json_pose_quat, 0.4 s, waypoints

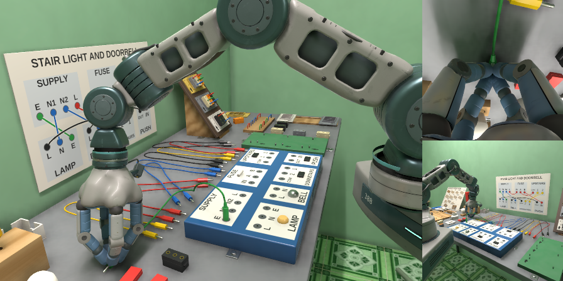R 660 -45 26, 11 22 -97, -32 93 18, 4, tips 0 -13 159, 12 0 159, 0 10 158, -10 0 158. Base. Camera 551 449 396, -16 -93 -33, -98 18 -5
{"arm": {"position": [0.660, -0.045, 0.026], "rotation": [0.071, -0.155, 0.980, 0.101], "gripper": 0.004, "thumb": [0.000, -0.013, 0.159], "index": [0.012, 0.000, 0.159], "middle": [0.000, 0.010, 0.158], "ring": [-0.010, 0.000, 0.158]}, "base": [0.000, 0.000, 0.000]}

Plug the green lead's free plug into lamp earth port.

{"arm": {"position": [0.659, -0.045, 0.034], "rotation": [0.072, -0.153, 0.980, 0.101], "gripper": 0.000, "thumb": [0.000, 0.008, 0.146], "index": [-0.019, 0.000, 0.138], "middle": [0.000, -0.018, 0.139], "ring": [0.017, 0.000, 0.139]}}
